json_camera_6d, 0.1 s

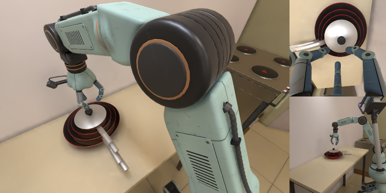R -222 17 541, -2 72 69, 4 -69 72, 48, tips 0 -32 147, 28 16 146, -28 16 147. Base. Camera 571, 0 -72 -69
{"arm": {"position": [-0.222, 0.017, 0.541], "rotation": [-0.999, -0.041, 0.016, 0.040, -0.691, 0.722], "gripper": 0.048, "thumb": [0.000, -0.032, 0.147], "index": [0.028, 0.016, 0.146], "middle": [-0.028, 0.016, 0.147]}, "base": [0.000, 0.000, 0.000]}

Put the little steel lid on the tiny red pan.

{"arm": {"position": [-0.177, -0.001, 0.520], "rotation": [-0.999, -0.040, 0.019, 0.041, -0.690, 0.723], "gripper": 0.048, "thumb": [0.000, -0.033, 0.147], "index": [0.028, 0.016, 0.146], "middle": [-0.029, 0.016, 0.147]}, "base": [0.000, 0.000, 0.000]}
